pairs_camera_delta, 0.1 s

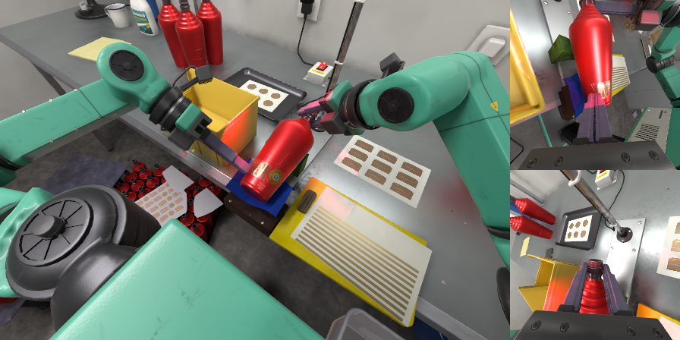R 118 -115 451, -29 -13 95, 70 65 30, 28. L -23 -7 390, 72 58 38, 44 4 -90, 1. Camera 414, 0 -58 -81

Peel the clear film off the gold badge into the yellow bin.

R: position x=+0 y=+0 z=+0 rotation rx=-0.1 ry=+0.2 rz=+0.3 grip=-28 | L: position x=+5 y=+1 z=-7 rotation rx=+4.9 ry=-6.4 rz=+2.2 grip=-1
